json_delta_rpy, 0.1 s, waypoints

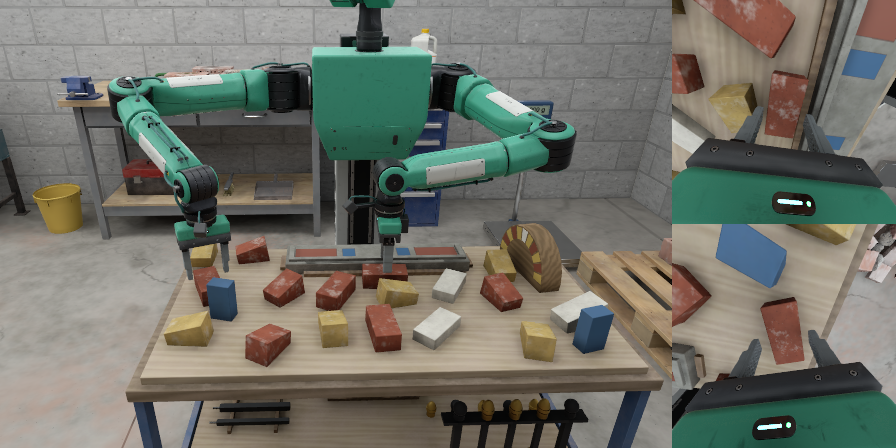R 529 -406 82, 0 0 -100, 37 -93 0, 70. L 501 6 83, 0 0 -100, -100 5 0, 60. Base. Camera 1513 -155 661, -90 4 -43, 4 100 0

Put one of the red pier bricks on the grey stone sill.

{"right": {"position": {"x": 0.0, "y": -0.2, "z": 0.9}, "rotation": {"roll": 0.3, "pitch": 0.0, "yaw": -0.2}}, "left": {"position": {"x": 0.4, "y": -0.7, "z": -34.5}, "rotation": {"roll": 0.0, "pitch": 0.0, "yaw": -0.9}}, "base": {"forward": -0.1, "left": 0.2, "turn_left": 0.0}}
